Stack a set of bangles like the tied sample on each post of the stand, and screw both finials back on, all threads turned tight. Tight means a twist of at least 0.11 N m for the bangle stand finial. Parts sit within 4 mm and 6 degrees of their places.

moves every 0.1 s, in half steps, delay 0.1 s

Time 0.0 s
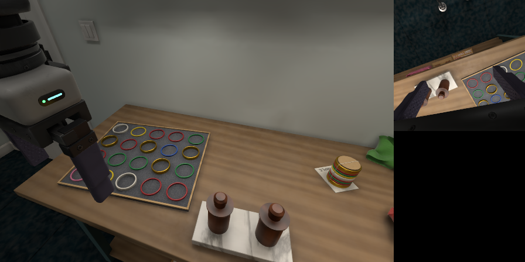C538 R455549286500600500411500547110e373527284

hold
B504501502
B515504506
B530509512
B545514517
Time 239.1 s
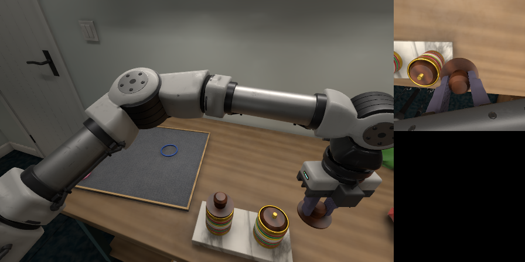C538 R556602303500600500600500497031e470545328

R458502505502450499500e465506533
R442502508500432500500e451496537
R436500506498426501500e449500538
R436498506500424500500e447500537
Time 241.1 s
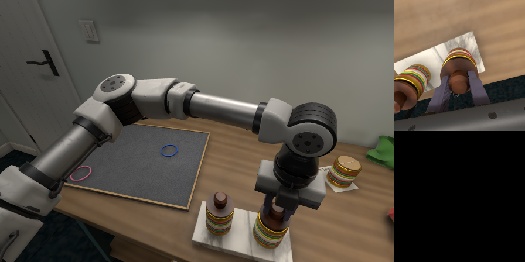C538 R537607305500600500586500449031e455552342

R500504500501626502500e507532505
R500504500501626502500
R500504500501626502500
R500504500501628502500
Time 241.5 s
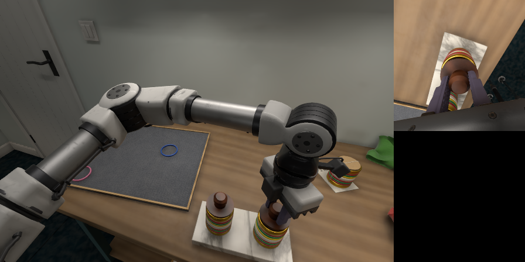C538 R537607305500600500505500400031e456559343

R500504500501628502500
R500504500501628502500
R500504500501626502500
R500504500501626502500
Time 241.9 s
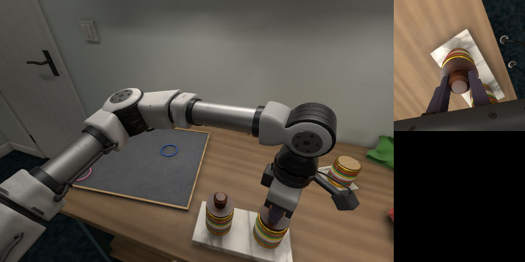C538 R537607305500600500434500425031e456561344

R500504500501626502500
R500504500501628502500e499494498
R500504500501628502500
R500504500501626502500
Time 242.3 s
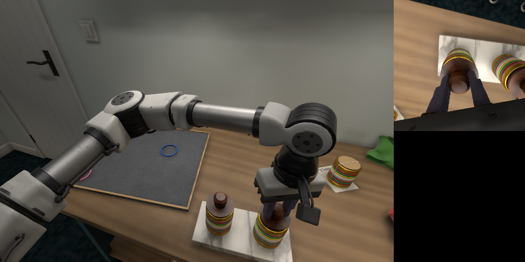C538 R537607305500600500400500503031e457563344

R500504500501626502500
R500504500501626502500
R500504500501628502500
R500504500501628502500e497482499
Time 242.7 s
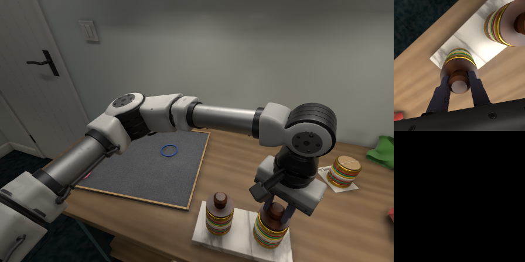C538 R537607305500600500438500578031e457564344

R500504500501628502500
R500504500503618501510
R500504500503578501500
hold
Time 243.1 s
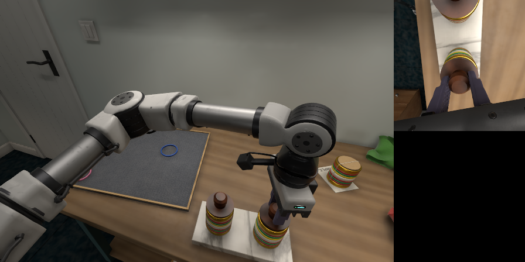C538 R537607305500600500520500598031e457563344

hold
R500500500500500500500
hold
hold
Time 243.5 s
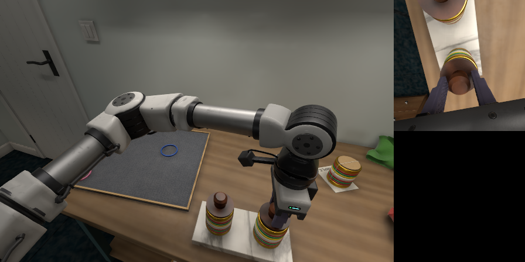C538 R537607305500600500523500597041e457563344

hold
R500500500500454500500
R500500500500410500500
R500500500500384500500
R500500500500384500500
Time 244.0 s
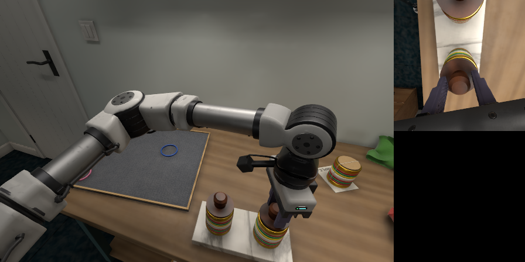C538 R537607305500600500494500600041e457562344

R500500500499382498500
R500500500499382498500
R500498500499384498500
R500500500500384500500
